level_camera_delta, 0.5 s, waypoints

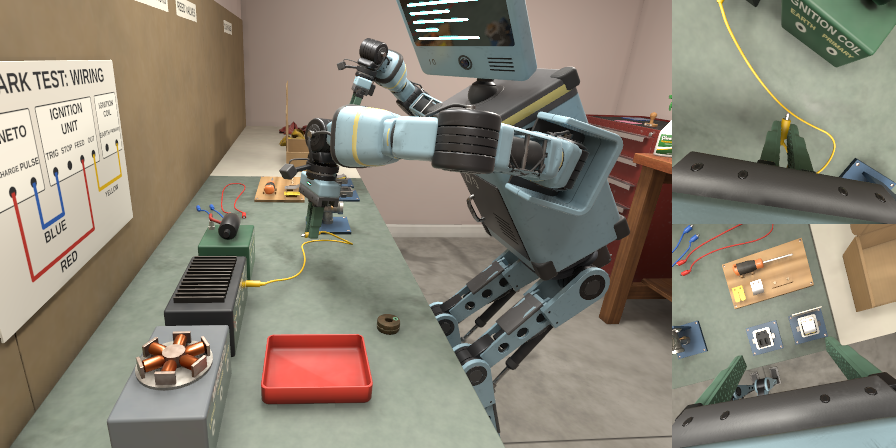R 58 170 1509, -30 95 -1, -3 0 100, 110. L -39 354 886, -13 99 -6, -42 0 91, 10. Base. Camera 436, 1 35 94, 100 -4 0

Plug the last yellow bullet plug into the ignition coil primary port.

R500501500500500500500 L419529501500538501490 B500500500
